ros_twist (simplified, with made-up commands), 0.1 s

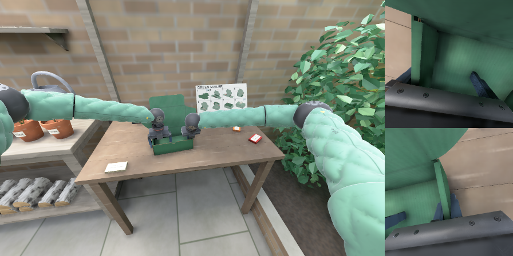R 845 -98 825, 47 4 -88, 10 -99 1, 10. L 810 87 815, 2 1 -100, 10 -100 -1, 109. Base. Head -9 34. Camera 143 -13 1385, 81 -12 -57, -15 -99 0

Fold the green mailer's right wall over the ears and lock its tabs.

right_twist: {linear: {x: 0.000, y: 0.000, z: 0.000}, angular: {x: 0.00, y: 0.00, z: 0.00}}
right_gripper: {position: 0.007}
left_twist: {linear: {x: 0.000, y: 0.000, z: 0.000}, angular: {x: 0.00, y: 0.00, z: 0.00}}
left_gripper: {position: 0.110}
cmd_vel: {linear: {x: 0.000, y: 0.000}, angular: {z: 0.00}}
head: {pan: 0.00, tilt: 0.00}
